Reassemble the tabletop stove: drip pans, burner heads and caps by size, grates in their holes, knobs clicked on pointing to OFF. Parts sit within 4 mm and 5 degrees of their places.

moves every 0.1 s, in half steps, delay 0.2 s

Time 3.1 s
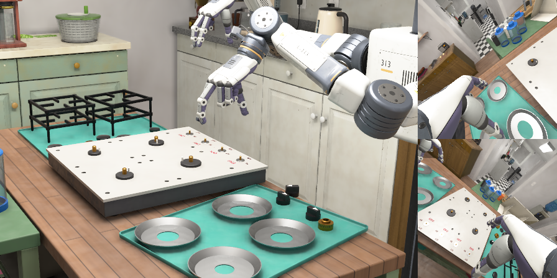C518 R506571706498600500418498442096t515488623i523606624m506606625r490540567l479539560e562578770 L511595593500600500585500553096t515512623i523394624m506394625r490460566l479461560e593584562

R503506468501492503500
R505506469501492503500
R506508471501494503500
R506508471501494503500
R506508474501494503500e497494496
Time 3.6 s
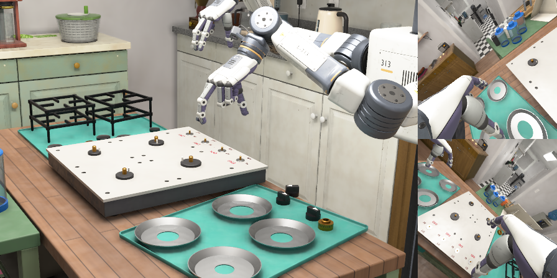C518 R507573697495600501423497436096t515488623i523606624m506606625r490540566l479539560e561575769 L511595593500600500585500553096t515512623i523394624m506394625r490460566l479461560e593584562

R507510477501494503500e499496497
R508512479501494503500e501498498
R508512484e500502500
R507512486499498502500e502504501
R508514488499496502500e504506502
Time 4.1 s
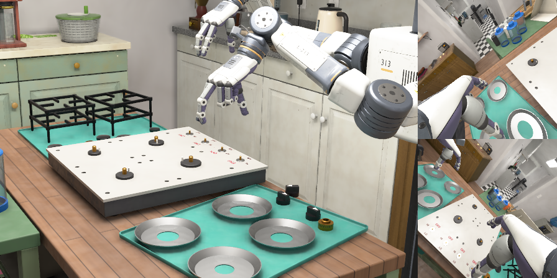C518 R509575691493600502427496432096t515488623i523606624m506606625r490540566l479539560e560574768 L511595593500600500585500553096t515512623i523394624m506394625r490460566l479461560e593583562

R508514493e504508504
R507514495498498499500e504510504
R507516495496500498500e504512504
R506516496496500498500e506514505
R507516499496500498500e506516505
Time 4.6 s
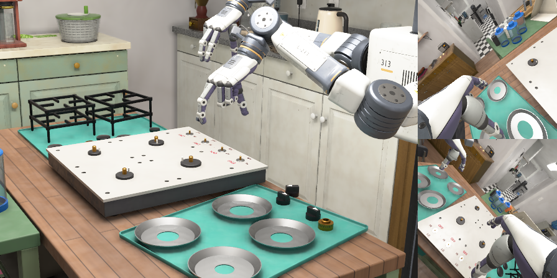C518 R511579688492600501429495430096t515488623i523606624m506606625r490540566l479539560e560576768 L511596593500600500585500553096t515512623i523394624m506394625r490460566l479461560e593584562

R507514499496500498500
R507514499496500498500
R505512498496500498500
R505512498496500498500
R505510498496500498500
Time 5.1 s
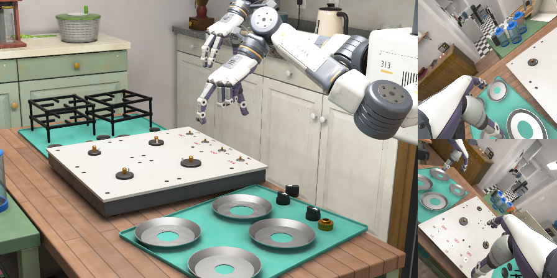C518 R513583687493600498428494430096t515488623i523606624m506606625r490540566l479539560e562579770 L511595593500600500585500553096t515512623i523394624m506394625r490460566l479461560e593584562

R504510500496500498500
R504508500
R502506501498500499500
Re554412527
R500502500e554410527
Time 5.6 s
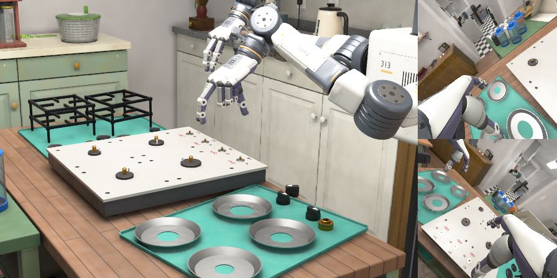C518 R514586687495600495428492431096t515488623i523606624m506606625r490540566l479539560e564582771 L511595593500600500585500553096t515512623i523394624m506394625r490460566l479461560e593584562

Re552410526
Re552410526
Re552410526
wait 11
Re496514496
hold
Re489522490
Re471548477
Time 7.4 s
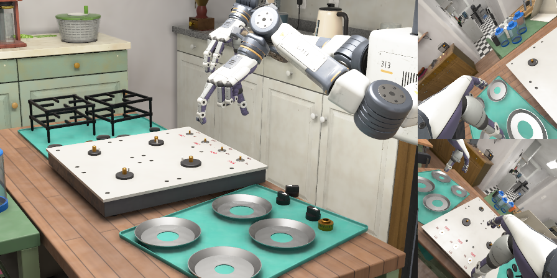C518 R514586687495600494428493431096t515488623i523606624m506606625r490540566l479539560e563583770 L511595593500600500585500553096t515512623i523394624m506394625r490460566l479461560e593584562

Re471544474
Re472540475
Re476534477
Re477534475
R501496498t500508501i500489501m500492500e480526478 L500496500t500492501i500511501m500508500
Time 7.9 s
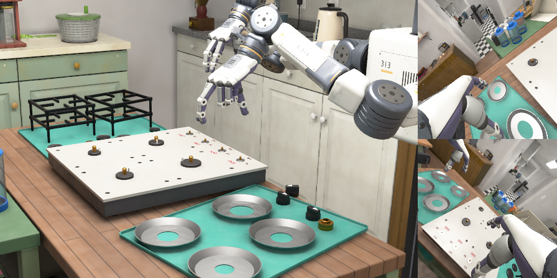C518 R514586687495600494428492431096t515488623i523606624m506606625r490540566l479539560e558592766 L511595594500600500585500553096t515512623i523394624m506394625r490460566l479461560e593584562

R502488496500498500500t500512501i500485501m500488500 L503488499t500488501i500515501m500512500
R505482487499496502500t500513501i501487500m500488500 L510482494499504502500t500487501i501513500m500512500e509482482
R511482465496492503500t500512500i501489500m500488500e500454509 L527482482497512505500t500488500i501511500m500512500e529480456
R517486444496488503500t500513500i500488500m500488500e494454504 L546488472495518509500t500487500i500512500m500512500e542488430
R522494430496484504500t500512500i500488500m500488500e471488477 L558498465496522512500t500488500i500512500m500512500e559500415
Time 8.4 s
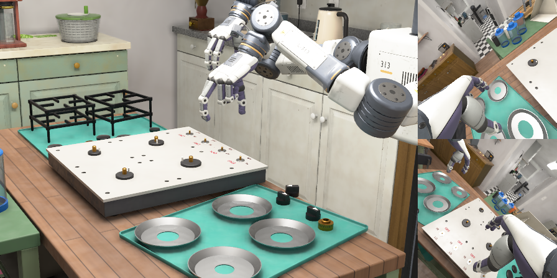C518 R514584685495600494429492430079t515499624i523591625m506595625r490540566l479539560e555593763 L512593593500600500586501552079t515501624i523409625m506405625r490460566l479461560e593582561

R522500426494482504500t500512500i500488500m500488500e451524451 L562504462496526512500t500488500i500512500m500512500
R521504419494480504500t500511500i500489500m500488500e440536432 L566512457495528513500t500489500i500511500m500512500
R525506407494478504500t500510500i500495500m500489500e436538418 L575520453496532516500t500490500i500505500m500511500
R532508397491476504500t500503500i500496500m500495500 L583528446498534517500t500497500i500504500m500505500e613566423
R534510394491476504500t500503500m500497500 L584540444500534518500t500497500m500503500e625572435
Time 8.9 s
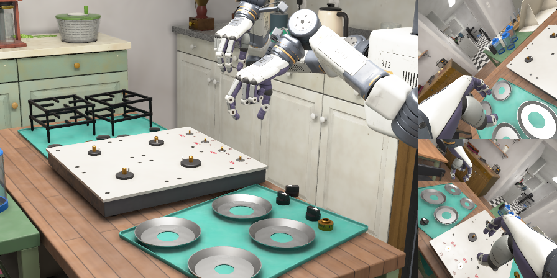C518 R520583667493599489441486421042t515517624i524573625m506576625r490540566l479539560e546592754 L527593584488599496594513532042t515483624i524427625m506424625r490460566l479461560e610584540

R531514395491476504500 L580552449500534518500
R529520398491476504500t501512498i499494499m500493498r500500498l500500498 L573562454499530515500t501488498i499506499m500507498r500500498l500500498
R528526400492476503500t500504499i500498499m500498499r500500499l500499500 L566570459501526512500t500496499i500502499m500502499r500500499l500501500
R528530400490476502500t500499500i500501500m500501500 L556580465504524511500t500501500i500499500m501499500
R528534400490476502500r500500501l500500501 L546590472502520510500r500500501l500500501
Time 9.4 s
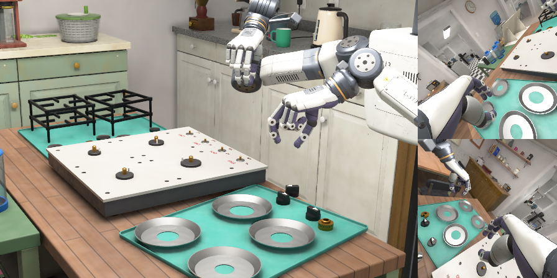C518 R528586639492598479461478411028t515525624i524568625m506569625r490540566l479539559e533601731 L548605570471596501596529502028t515475624i524432625m506432625r490460566l479461559e644601523

R527540402490476502500 L538598474502516510500m500498501
R526546405490478502500 L528604480504512506500
R526554410490480502500 L519606485503508504500
R523564415491480500500 L513600491501506503500
R522570421493480501500 L507584495
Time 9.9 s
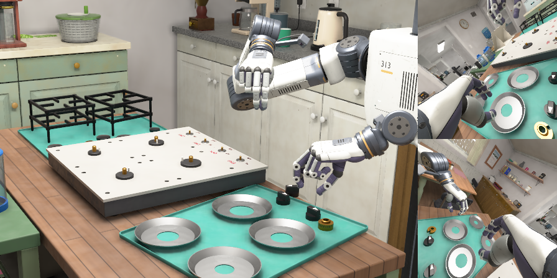C518 R536596611496595470482470406029t515524624i524569625m506569625r490540566l479539560e530611711 L559629563464593508592537486030t515476624i524431625m506431625r490460566l478461560e673609523

R518576429493484501500 L504564497
R517580439494486499500 L502542501e504508504
R515584449494488499500 L500522500
R512590459496490500500 L500508500
R509596464496492500500
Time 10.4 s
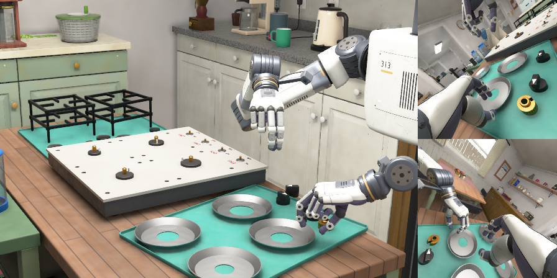C518 R541615591502593464497464407030t515524624i524569625m506569625r490540566l479539560e535623699 L561650561463592510591538484030t515476624i524431625m506430625r490460566l478461560e679613525

R507596472497494501500
R505592482
R503580490498498499500
R502564496
R501542498
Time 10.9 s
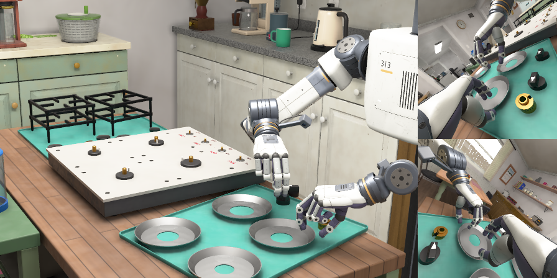C518 R544640582504592462504462408030t515524624i524569625m506569625r490540566l479539560e543634699 L561651561463592510591538484030t515476624i524431625m506430625r490460566l478461560e679614525

R500524500
R500510500
hold
hold
hold
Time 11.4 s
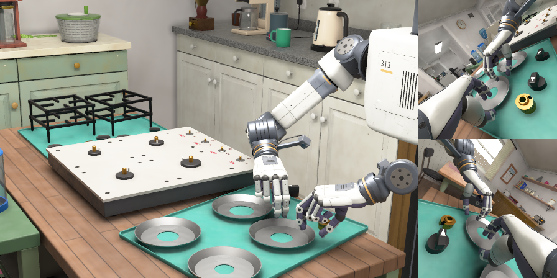C518 R544651581505592461504461408030t515524624i524569625m506569625r490540566l479539560e547638700 L561651561463592510591538484030t515476624i524431625m506430625r490460566l478461560e679614525

hold
R498504499t500505500i500495500m500496500 L498506499t500495500i500504500m500505500
R496512500 L496512498499500502500
R496518500i500495500m500496500 L496518500i500505500m500505500
R498520499t500504500i500495500m500496500 L496520500t500496500i500505500m500505500
R500516500i500495500m500496500 L498516499i500505500m500505500
R500512500t500503500i500495500m500496500 L501512498t500497500i500505500m500505500
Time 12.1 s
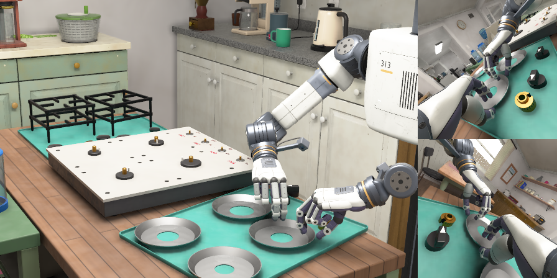C518 R543653581505592461504461408021t515529624i524564625m506566625r490540566l479539560e547638700 L561653561462592509591539484021t515471624i524435625m506435625r490460566l478461560e679615526

R498512499502500501500t500503500i500495500m500496500 L500512500t500498501i500505500m500505500
Ri500495500m500496500 L498510499t500499501i500505500m500505500
Rt500496501i500495500m500495500 Lt500504501i500505500m500505500
Ri500494500m500495500 Li500505500m500506500
Rm500495500 Lt499502501i500501500m500501500
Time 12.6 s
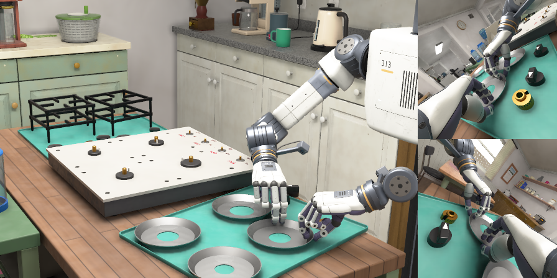C518 R543655581504592462505462408007t516536623i524556626m506559625r490540566l479539560e547639700 L561654561462592509591539484005t515463624i524443626m506443626r490460566l478461560e679616526

Ri500499499m500495500 Lt500493498i499503498m500503497r500500499l500500499
Rt499498501i499497499m501500500 Lt501484495i498507497m500506496r500500497l501500497
Rt500507498i498494498m500498498r500500498l500500499 Lt502480492i497510496m499509495
Rt501515495i497490496m499494496r500500497l501500497 Li498510496r500500497l501499497
Rt502519493i497487495m499491495 Li498511495m499510495r500500497l501500498
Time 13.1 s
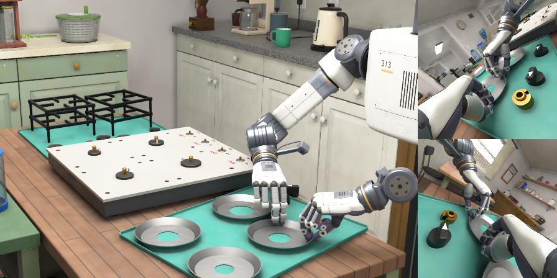C518 R543654581504592462505461408003t516535623i524553626m506553625r490540566l479539560e547639700 L561655561462592509591539484001t516462623i524445625m506447625r490460565l479461558e679616526

Rm499493496r500500497l501501497 Li498511496l500500498
Rt502518493i497487495m500493496r500500497 Li498510496r500500497l500500498
R499504502m500493497l500500498
R500498500r500500497l500500498 L501498498r500499497l500499498
R500488500m499494497l500500498 L500486500
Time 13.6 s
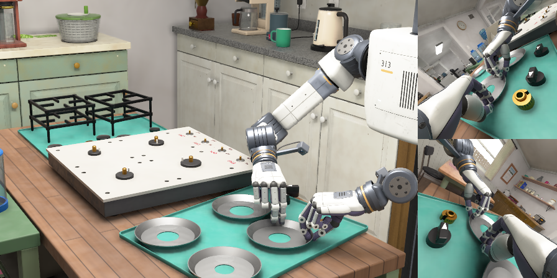C518 R543655581504592461505461408000t516537623i525551626m506551623r490540562l479540556e547639700 L560655561461592509590540484000t515461623i524446625m506447625r490460560l479460554e679616526

R501466498 L498466499
R502446501t501520492r500501497l500501498 L497446501t502481492m499508496r500499498l500499498
R503424499 L499424502
R503412499m500497499l500501498 L499410502
R503404499 L499406502m500506497r499498499
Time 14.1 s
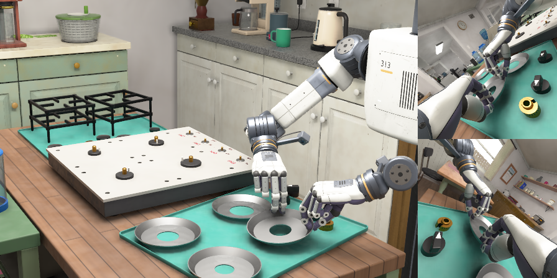C518 R543646581504592462504462408000t516536623i525551626m505549623r490541558l478541553e546637699 L560646561462592509591539484000t515461623i524447625m506449624r490459557l478459552e678613525

R501406498m500498499r500502499l500501499 L499408502
R501420498 L499418502
R503436499 L499434502
R503456499 L499454502
R503474499 L499474502
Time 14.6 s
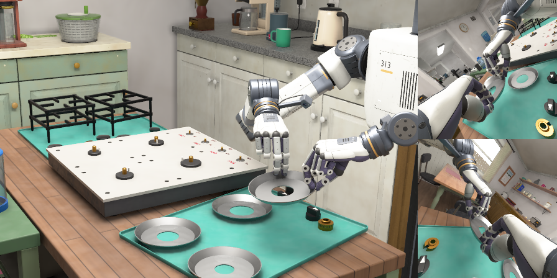C518 R543623581504592462504462408000t516536624i525550626m506549623r490542556l478542551e538628694 L560623561462592509591539484000t515461623i524447625m506449624r490457556l478459551e676605522

R501488498 L497488501
hold
hold
hold
B500498495
B500491482
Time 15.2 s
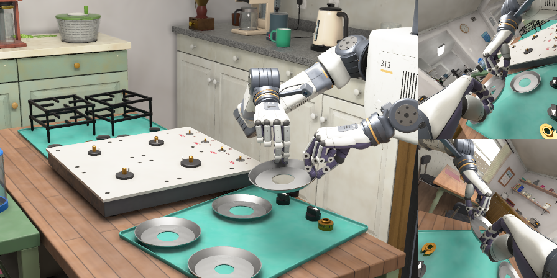C518 R543618581504592462504462408000t516536624i525550626m506549623r490543556l478542551e536624692 L560618561462592509591539484000t515462623i524447625m506449624r490457556l478459551e674603521

B500481465
Rt501521491i495487494m500499499r499501500 B501474450
Lt502480492m500505498 B502469441
B502469440
B503473447
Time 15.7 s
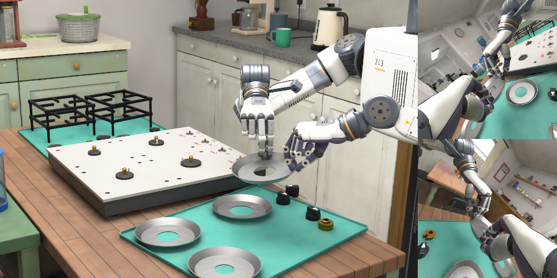C518 R533618597501592462496462408000t516536623i525550626m506549623r490543556l478542551e536624708 L548618576463592513589539476000t515462623i524447625m506449624r490457556l478459551e657603526

B504480459
B503489476
hold
hold
hold
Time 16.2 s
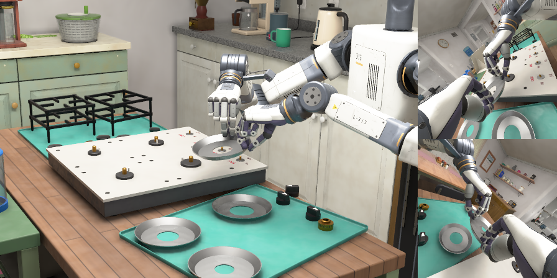C518 R515618631494592462479461410000t515537623i524550626m506549623r490543556l478542551e539624739 L526618608466592519583538460000t515462623i524447625m507449625r490457556l478459551e626603538

hold
Rm500499500
hold
hold
hold
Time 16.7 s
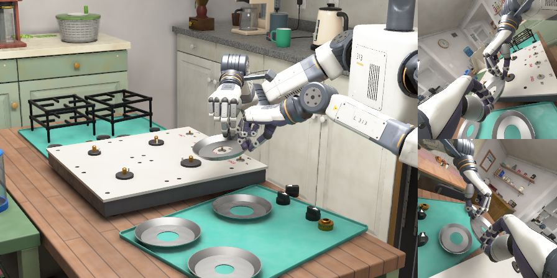C518 R516618630494592462480462410000t515537623i524551626m506550623r490543556l478542551e539624738 L527618606466592519583539461000t515462623i524447625m507449625r490457556l478459551e626603537

R499494502 L497492505500502500500
R495486511 L491484513
R484484528499502502500 L480482530500504500500
R472486546499504502500 L467484548500506500500
R457492568500506500500 L450490569500506500500t503479491m499504498
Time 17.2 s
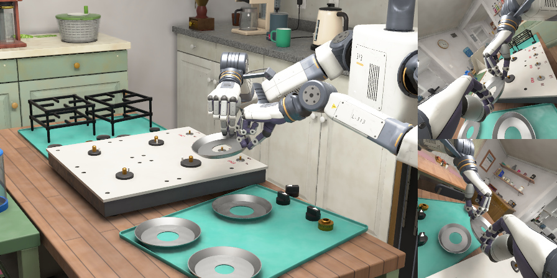C518 R515616631494592462479462410000t515536623i524550626m506550623r490543556l478542551e539624739 L526616607466592519583539460000t515462623i524447625m507449625r490457556l478459551e624603538

R447498583500508500500 L439496586497508501500
R443502590500508500500 L433500592497510501500
R444502593500508500500 L434500594500510500500
R443502590500508500500m501500500 L434500594500508500500
R443502590500508500500 L435500593499508502500
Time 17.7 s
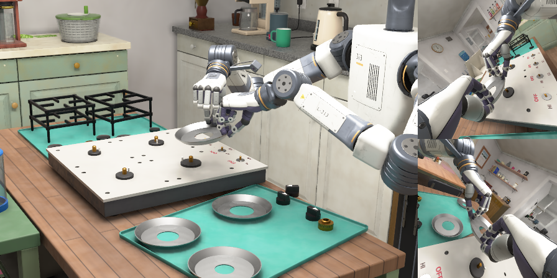C518 R504614649491592462474461412000t515536623i524550625m506549623r490543556l478542551e541621753 L513614625467592521580539454000t516462623i524447625m506449625r490457556l478459551e602609548

R442502592500510500500 L434500594499510502500
R442502592500510500500 L433500596500510500500e424488576
R442502592500508500500 L432498595500510500500
R442502592502508501500 L434498594499510502500
R442504592502508501500 L433502596501510503500
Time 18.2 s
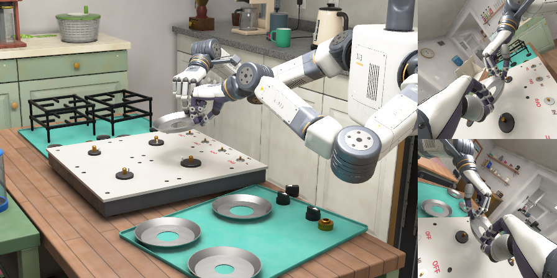C518 R488614674488592463466461415000t515536623i524550625m507550624r490543556l478542551e547618768 L496614650470592524576538448000t516462623i524447625m506449625r490457556l478459551e580609567

R443508590500508500500 L435508593502510501500
R447518583500508500500t502522491m499501501 L441516586500508500500
R456530570502506501500 L450528576499506502500
R472546546502504501500 L469544552
R493560523t503522491m499493496 L490558529501504503500
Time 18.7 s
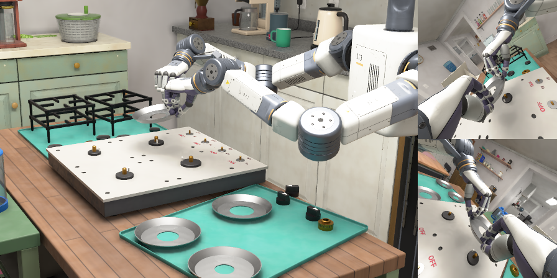C518 R473616698485592464460461417000t515536623i524550625m507550624r490543556l478542551e551615775 L479616673472592526572538442000t516462623i524447625m506449625r490457556l478459551e565605590

R510566507 L509562513
R521562504 L520560510
R517548502m500497498 L519548507500500500500e509522496
R509532500500500500500 L510532507
R504518497 L503514504
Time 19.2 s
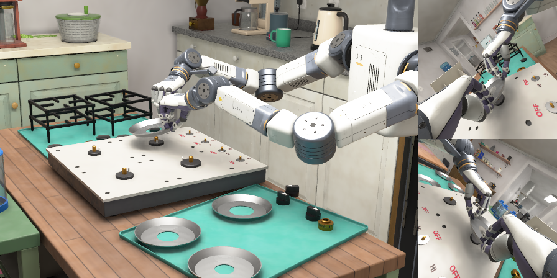C518 R472630705484592464458461418000t515536623i524550625m505548623r490543556l478542551e556619778 L477630680471592527570539440000t516462623i524447625m506449625r490457556l478459551e565611597

hold
Li497510496m500503499
L503500504
hold
R502504496 L501504503
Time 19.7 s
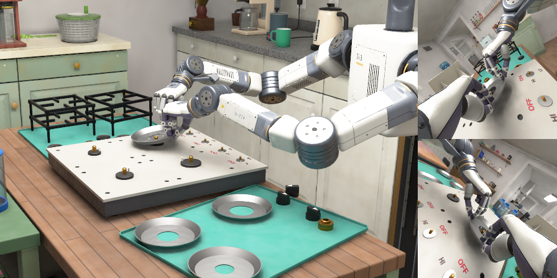C518 R473634706484592464458461418000t515536623i524550625m505549623r490543556l478542551e558621779 L478634681471592527570539441000t516462623i523446625m506449625r490457556l478459551e566613596

R501506494 L500506500
R501510494 L500508500
R501514494 L500510500
R502516496 L501512503
R504514497 L503512504
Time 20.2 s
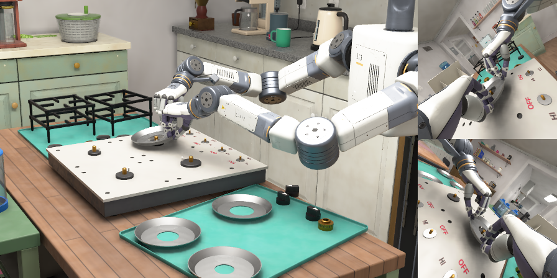C518 R473635705484592464458461418000t515536623i524550625m505549623r490543556l478542551e558621778 L478635680471592527570539440000t515461623i522446625m506449625r490457556l478459551e566613596

R504514497 L503512504
R504514497 L503512504
R504514497 L503514504
R502514496 L503514504
R502516496 L501512503
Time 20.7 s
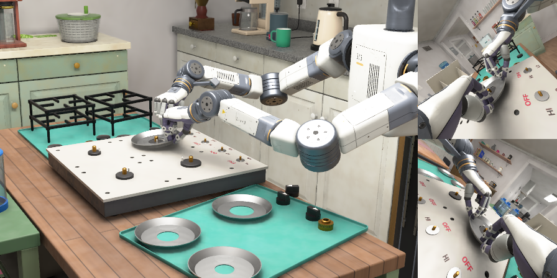C518 R473638705484592464458461418000t515536623i524550625m505549623r490543556l478542551e559623778 L478638680471592527570539440000t515462623i522447625m506449625r490457556l478459551e567615596

R504516497 L501512503
R503512499 L503510504
hold
hold
L499502502i499509496m499505497
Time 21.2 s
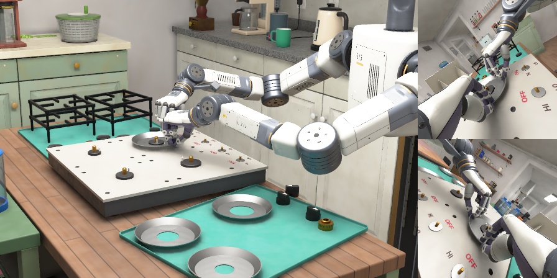C518 R473640705484592464458461418000t515536623i524550625m505550623r490543556l478542551e560624778 L479640680471592527570540440000t515462623i522447625m507448625r490457556l478459551e568616596

hold
Rt502512496i498494497m500498499 Lt501489496i500505498m500503499
R502502496t499500500i500499500m500499500 Lt501500500i499500500m501500500
R502498496t500498500i500502500m500502500 L499496502t500502500i500498500m500498500
R501492498t500497499i500505500m500505500 L501490503t500503500i500496500m500495500
R500480500t501491499i500515499m500514501r500499502l500499501 L500478500t500509500i501488501m500486501r500501502l500501501
R500464500t501486500i500519500m500516502r500498506l501497503 L500462500t500515500i500486500m500484500r501503503l501503503
R500452500t500490501i500514500m501513502r500499504l500499504 L501452498t500511500i500489500m500488500r500502506l501502505
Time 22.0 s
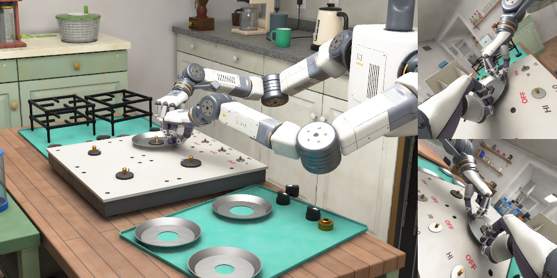C518 R473640705484592464458461418004t515533624i524551625m505551623r490543556l478542551e560623778 L479640681471592527570539440004t515465624i523445625m506446625r490457556l478459551e568616596

R499448502t500498501m501507501r501497504l501499503 L501448498t500504500r500501504
R499458502r500498504l500501504 L498456499
R500470500t500503500r500499505l501499504 L499470502r500500502l500500502
R500484500m500501500l501499504 L500484500i501500500r500500502l501501502
Lr500500502l500500502
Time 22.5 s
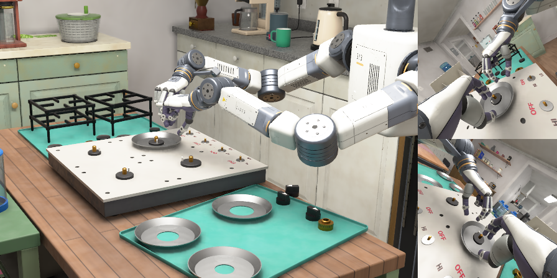C518 R473628705484592464458461418031t515523624i524569625m506568625r490540563l478540556e557619779 L479628681471592527570539440031t515477624i523431625m507431625r490459562l479461556e565611596

Rl500500501 Lr500500502l501500502
Lr500500502
Lr500500502l500500501
B500500505
B500500518
B500500535
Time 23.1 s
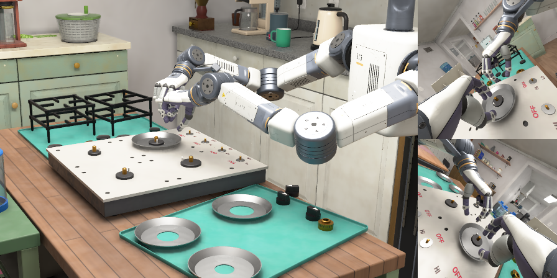C518 R473626705484592464458461418030t515524624i524569625m506569625r490540566l479539559e556618779 L479626681472592527570539440031t515476624i524431625m507430625r490460565l479461559e565610596

B500500550
B500500559
B500500559
B500499551
B500499538
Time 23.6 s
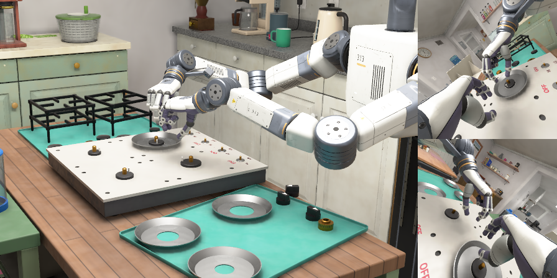C518 R471626680490592462470461413030t515524624i524569625m506569625r490540566l478539559e543618765 L480626657468592523578539451031t515476624i524431625m507430625r490460566l478461559e577610585

B500500521
hold
hold
hold
hold
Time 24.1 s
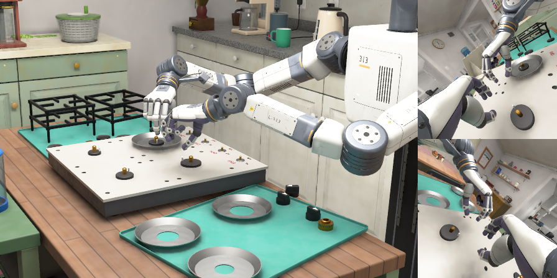C518 R472626660494592462481461410030t515524624i524570625m506569625r490540566l478539559e533618753 L483626638465592519583539461031t515476624i524431625m507430625r490460566l478461559e589610578

hold
hold
Re497486510
Re494466521
Re493454528
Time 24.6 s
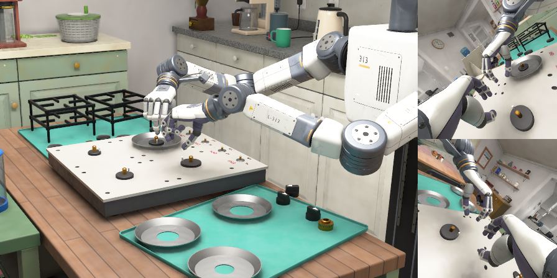C518 R472626660494592461481461410030t515524624i524570625m506569625r490540566l478539559e533618753 L483626638465592519583539460031t515476624i524431625m507430625r490460566l478461559e589610578

Re493450528
Re493452523
Re493454519
Re493456514
Re495458513
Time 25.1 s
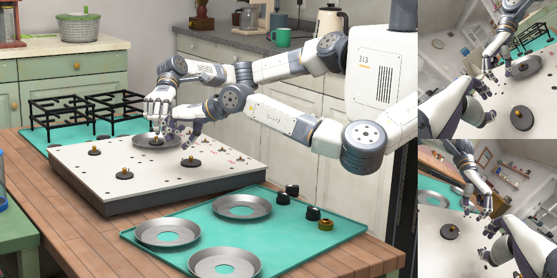C518 R472626660494592462481461410030t515524624i524570625m506569625r490540566l478539559e531607759 L483626638465592519583539460031t515476624i524431625m507430625r490460566l478461559e589610578

Re495458511
Re495462509
Re496466507
Re496466504
hold
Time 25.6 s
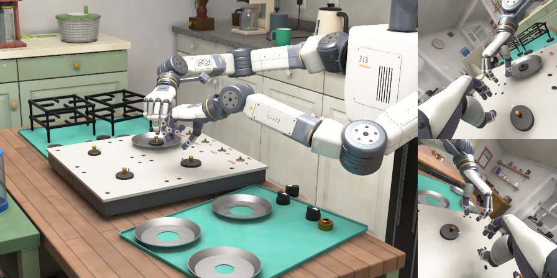C518 R472626660494592462481461410030t515524624i524570625m506569625r490540566l478539559e530596763 L483626638465592519583539460031t515476624i524431625m507430625r490460566l478461559e589610578

Re499486502
hold
hold
hold
hold
